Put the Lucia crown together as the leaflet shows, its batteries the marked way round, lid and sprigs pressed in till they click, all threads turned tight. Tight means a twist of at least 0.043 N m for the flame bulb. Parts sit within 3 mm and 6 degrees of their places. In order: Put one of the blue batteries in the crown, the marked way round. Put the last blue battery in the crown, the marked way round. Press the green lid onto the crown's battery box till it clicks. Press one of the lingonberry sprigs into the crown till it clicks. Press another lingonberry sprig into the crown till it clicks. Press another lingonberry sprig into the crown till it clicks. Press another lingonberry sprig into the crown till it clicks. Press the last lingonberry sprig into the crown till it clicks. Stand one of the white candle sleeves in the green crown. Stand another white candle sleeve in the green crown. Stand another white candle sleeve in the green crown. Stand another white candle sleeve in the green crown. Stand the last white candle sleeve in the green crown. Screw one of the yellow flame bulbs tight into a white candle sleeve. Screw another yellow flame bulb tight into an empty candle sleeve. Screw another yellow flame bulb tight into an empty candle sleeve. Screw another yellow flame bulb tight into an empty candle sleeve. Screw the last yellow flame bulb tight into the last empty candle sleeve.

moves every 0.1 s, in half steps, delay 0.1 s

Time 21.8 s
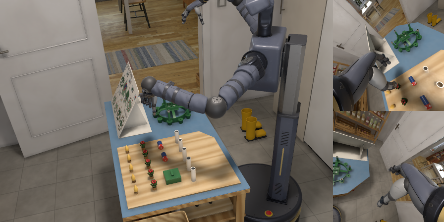C533 R530673750500600500407500536096t515488623i521606624m504606625r487607622l472604602e604657796 L471737613499600500519500402060t515491624i524416625m506415625r490460566l479461560e542701555

L521612491
L511594496
L505570497e497508503
L502550500e497504503
L502532500
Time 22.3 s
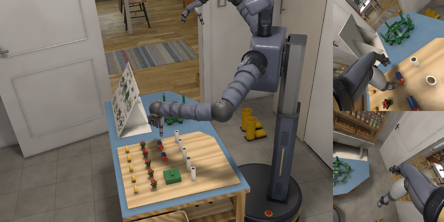C533 R530674750500600500407500536096t515488623i521606624m504606625r487607622l472604602e604657796 L475766611500600501519501402060t515491624i524416625m506415625r490460566l479461560e546703552

L502524500
L500516500
L500510502
L500504502
hold
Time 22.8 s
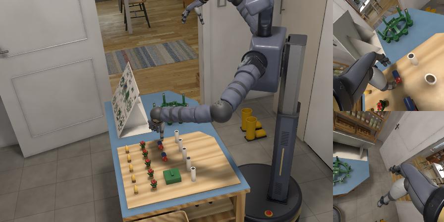C533 R530673750500600500407500536096t515488623i521606624m504606625r487607622l472604602e604657796 L476772611500600501519501402060t515491624i524416625m506415625r490460566l479461560e546705553

hold
L498514498500502500500
L493528497498502498500
L493540497
L493546497500502500500
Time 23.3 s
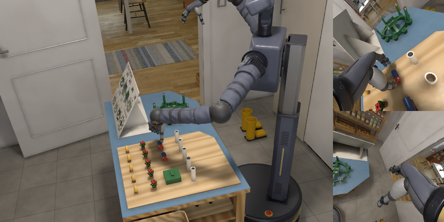C533 R530673750500600500407500536096t515488623i521606624m504606625r487607622l472604602e604657796 L475776610500600500518500402060t515491624i524416625m506415625r490460566l479461560e544707554

L495546497
L498540500t500499500
L502526500t500494500i500503500m500503500r500500499l500500499
L500514500t500498500i500502500
Lt500494500i500504500m500503500
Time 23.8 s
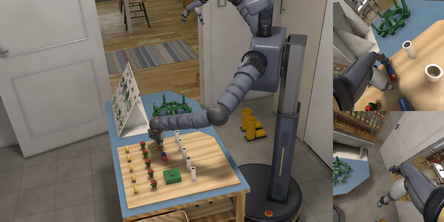C533 R530673750500600500407500536096t515488623i521606624m504606625r487607622l472604602e604657796 L474786610500600500517500402056t515488624i524417625m506417625r490460566l479461560e543711556

Lt500501500i500501500m500501500
Lt500497500i500504500m500504500
Lt500496500i500505500m500505500l500500501
Lm500505500r500500501
Lt500501500i499500500m500505500
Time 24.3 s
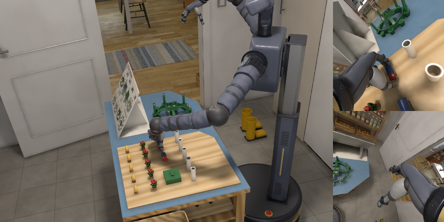C533 R530673750500600500407500536096t515488623i521606624m504606625r487607622l472604602e604657796 L474786610500600500517500402048t515485625i524422625m506422625r490460566l479461559e543711556

Lt500498500i500501500m500501500
Lt500490499i499505500m500504499r500500498l500500498
Lt501482497i500508499m500506498r500500497
Lt501481497i499509499m500507498l501500497
Lt501481497i499510499m500509498r500500497l501499497
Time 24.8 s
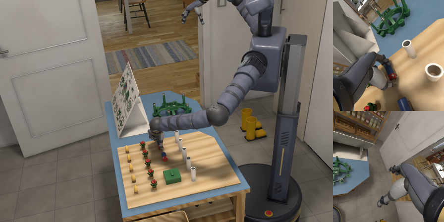C533 R530673750500600500407500536096t515488623i521606624m504606625r487607622l472604602e604657796 L474786610500600500517500402046t515484624i524423626m506424625r490460564l478461558e543711556

Lr500500497
Ll500500498
Li499510498r500500497l500500498
hold
Lt502482497r499500497l500499498
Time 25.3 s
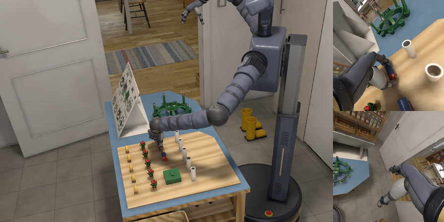C533 R530673750500600500407500536096t515488623i521606624m504606625r487607622l472604602e604657796 L474786610500600500517500402045t515484624i523423626m506424625r491460560l479460555e543711556

L500492500
L500482500r500499498l500499498
L502466502
L501450506
L501430516r499499499l500499499
